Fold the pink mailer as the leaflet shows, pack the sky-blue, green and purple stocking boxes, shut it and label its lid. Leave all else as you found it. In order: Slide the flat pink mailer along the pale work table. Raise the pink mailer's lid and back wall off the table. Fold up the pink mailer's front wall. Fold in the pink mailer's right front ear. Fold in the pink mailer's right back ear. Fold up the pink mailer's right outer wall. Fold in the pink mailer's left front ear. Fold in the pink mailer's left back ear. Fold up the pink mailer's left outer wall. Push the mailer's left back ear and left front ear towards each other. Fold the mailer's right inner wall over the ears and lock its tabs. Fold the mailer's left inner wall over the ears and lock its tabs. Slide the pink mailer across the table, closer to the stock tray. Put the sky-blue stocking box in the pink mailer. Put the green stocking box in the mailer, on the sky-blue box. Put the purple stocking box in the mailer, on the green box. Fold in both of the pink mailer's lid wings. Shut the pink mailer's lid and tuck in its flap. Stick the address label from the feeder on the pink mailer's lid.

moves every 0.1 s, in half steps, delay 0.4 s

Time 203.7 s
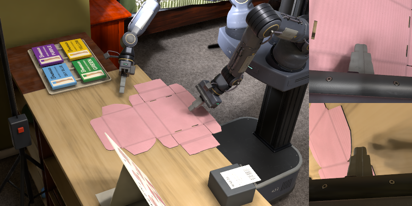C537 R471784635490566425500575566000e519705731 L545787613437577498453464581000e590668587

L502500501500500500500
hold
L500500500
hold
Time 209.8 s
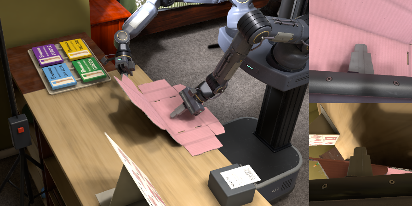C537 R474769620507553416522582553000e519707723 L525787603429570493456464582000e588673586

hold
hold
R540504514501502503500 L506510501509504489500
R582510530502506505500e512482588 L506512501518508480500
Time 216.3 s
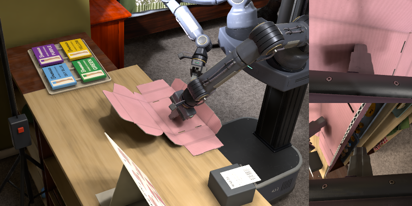C537 R545786650473564428512577563000e527717755 L525788603464587534451451572000e596677574

hold
R470496492503498499500
R440490484504496498500
R430478477506496494500
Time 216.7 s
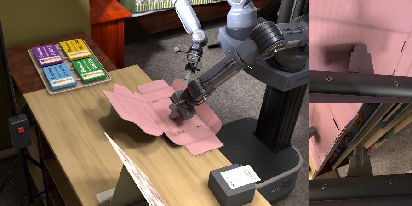C537 R542787658471566431508574567000e529712760 L525788603464587534451451572000e596677574

R442468472507496492500
R457464457509498492500
R469466446511498493500
R490474437511498493500
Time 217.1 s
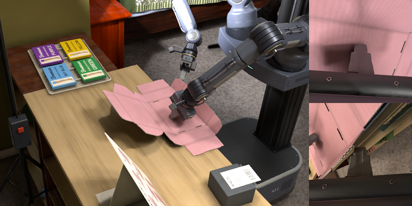C537 R532785654475569433509571570000e526701756 L525788603464587534451451572000e596677574

R506482432509498492500
R527494437510498490500
R542506443510498490500e500476403
R555516455509498492500e499498421
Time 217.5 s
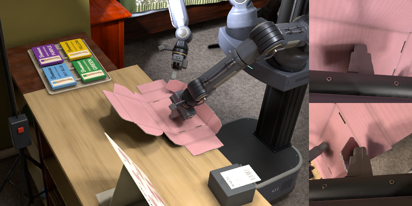C537 R526779645480575437511566575000e522683737 L525788603464587534451451572000e596677574

R553520472508498493500e499512442
R508502502500500500500
R458482529492502507500
R440480558490502510500
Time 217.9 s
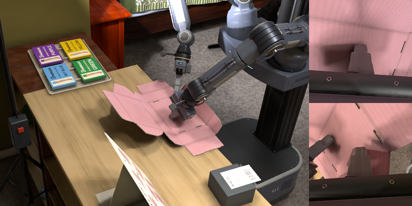C537 R534780632486581443515559579000e522677718 L525788603464587534451451572000e596677574

R446490571488502509500
R444500558482498499500
R433506540480494486500
R423506523479488476500
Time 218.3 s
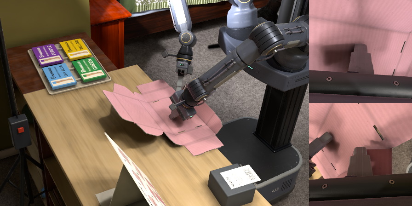C537 R529779637483579441514562578000e522678725 L525788603464587534451451572000e596677574

R417502513480486470500
R412500510479486468500
R415498504478486469500
R411504498481488473500
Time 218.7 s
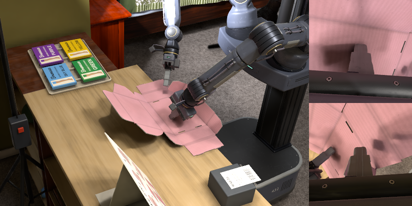C537 R516779646491571430516570570000e524683743 L525788603464587534451451572000e596677574

R407510486483490477500
R411520463490492485500
R420526446
R462522437500500500500
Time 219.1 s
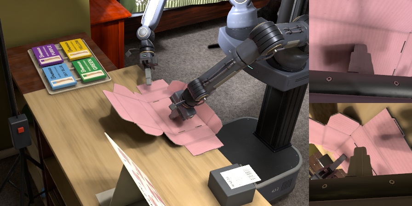C537 R497780647513560421526575561000e521690739 L525788603464587534451451572000e596677574

R509510443
R545492466507502504500
R561478491512502507500
R570466494516502509500
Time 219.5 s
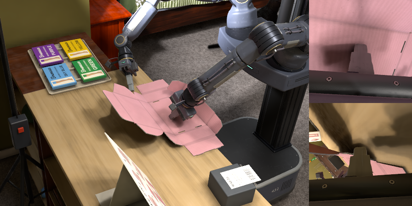C537 R482785637520556419529575559000e519704724 L525788603464587534451451572000e596677574

R569462488518502508500
R565468466518502508500
R554476450520502509500
R541490440520502509500
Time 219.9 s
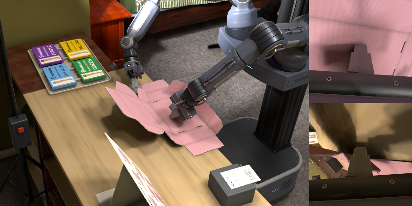C537 R492781634516562423527572564000e519692725 L525788603464587534451451572000e596677574

R529504433518502508500
R514524434517502507500
R504530445514502508500
R501506489503500502500
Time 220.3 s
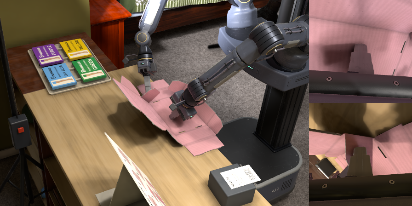C537 R503777625511573432524564573000e522678714 L525788603464587534451451572000e596677574

R501474539490498497500
R486468573483498493500
R480480576479498493500
R489498572479500497500
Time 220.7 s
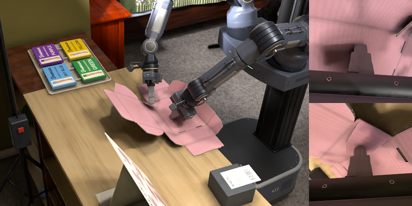C537 R505781615508579439522558578000e525677699 L525788603464587535451451572000e596677574

R510508568479504504500
R541510562482510515500
R566508558483514522500
R579506556484514528500
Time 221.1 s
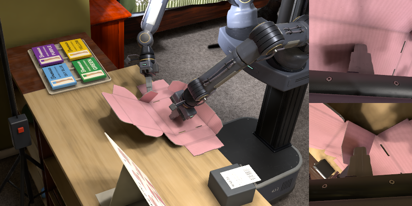C537 R502777630511570429524567570000e521680721 L525788603464587534451451572000e596677574

R579504559484514528500
R576502557484514528500
R579506556482514527500
R572518552484514523500
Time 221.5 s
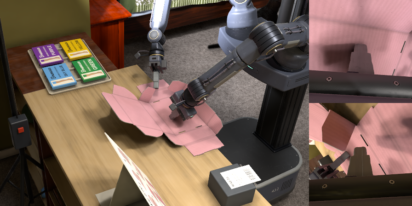C537 R514779642495560420519579559000e524695750 L525788603464587534451451572000e596677574

R563536547488512521500
R542564531493508512500
R522582515
R509560505500500500500
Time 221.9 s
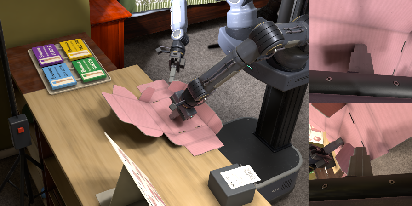C537 R529780654477548415508588548000e544724777 L525788603464587534451451572000e596677574

R503524502
hold
R502500501
hold
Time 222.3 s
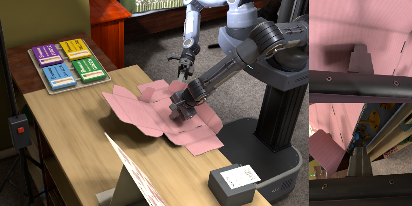C537 R535794658471543415504590544000e561742782 L525788603464587534451451572000e596677574

hold
R477508484
R455512470498500499500
R451494472500498496500
R465470485500496491500
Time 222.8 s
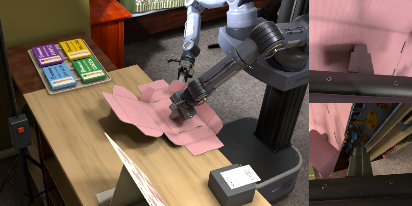C537 R535794659471544415505589545000e561743782 L525788603464587534451451572000e596677574

R483452490502492488500
R494444487502490485500
R502442480503490483500 L509510505
R510444474501490482500
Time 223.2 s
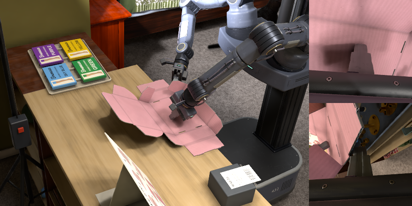C537 R526793654474545415507589545000e551738776 L525788603464587534451451572000e596677574

R521450463499492486500
R525460457498494492500
R516488479497496498500
R499514527498500503500
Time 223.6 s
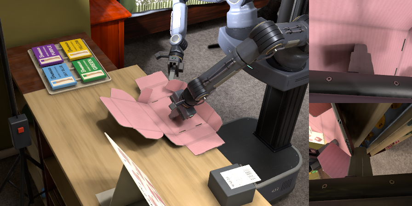C537 R525782651485550415515586548000e538719772 L525787603463587534451451572000e597676574

R519512552502502505500
R546490549505500507500
R544458523517494507500
R522438498528488507500 L507502504
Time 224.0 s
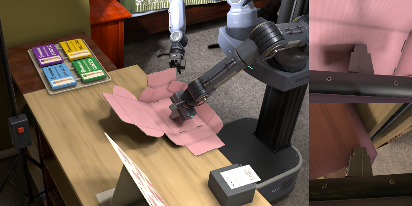C537 R527780649487549414515587548000e536717770 L525788603464587534451451572000e597677574

R509428484535484506500 L513468501
R506428481536486505500 L523432497
R506434481534488505500 L534418492502494504500
R505446480531488506500 L547432490504490505500
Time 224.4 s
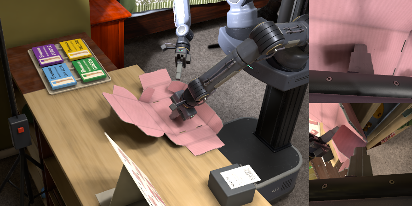C537 R534772655488561421508580560000e534701770 L526787603464587534451451572000e597677574

R499462474528488504500 L554452489505488507500
R494478467523490504500 L555472492504486509500
R492490461521490503500 L560486492506484510500
R493496459521490503500 L560492492506482510500
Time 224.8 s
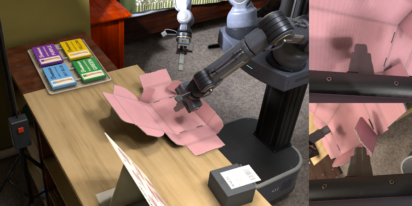C537 R535761651492576435500565576000e533659742 L532774601462586534449449570000e605664573

R491498456523490504500 L562492492506482510500
R490500453522490506500 L562492492506482510500
R489502450525490505500e576486366 L568490490507480511500
R485504441529488505500e582504360 L581490491508476514500
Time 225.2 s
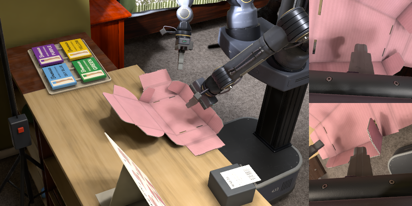C537 R533758644494585448493552585000e544641715 L544770599452582532445443562000e619661566

R483504433535486508500e585522358 L592490488508474514500
R481506427537484507500e580542364 L598492485509472517500
R481514432535486506500e563560382 L591504482507474516500
R483538440529488505500e538576397 L564538481507480511500
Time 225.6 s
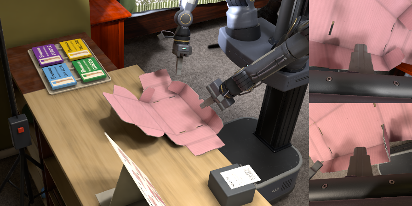C537 R530758631495594466483533593000e560637687 L561768597439575527442435548000e639664558

R486566451522490506500e512586417 L531572478503488506500
R491588472512494502500e492582440 L506594478501494503500
R496596486e483576458 L496592482
R499588497e478562474 L496554491
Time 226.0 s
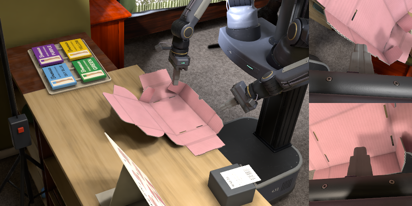C537 R527762618493599487474511596000e573649662 L576770594429568520441428536000e668678553

R501580498e480558479
R500558500e486544485
R502538501e489530491
R501520503e493516496
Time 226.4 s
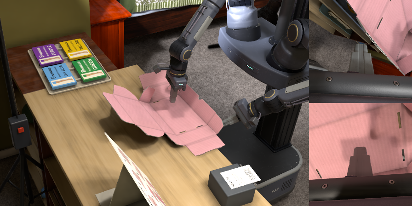C537 R526781613493599493471505596000e571665652 L576787590428566519441427534000e671697551

R501514503500500500500e495512497
Re498512496
hold
hold
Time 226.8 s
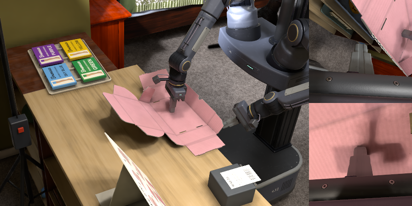C537 R526788613492599492471506596000e569670650 L576787590428567519441427534000e671697551

L497498498
L475490483501498498500
L455482470500498496500
L445474471500500491500
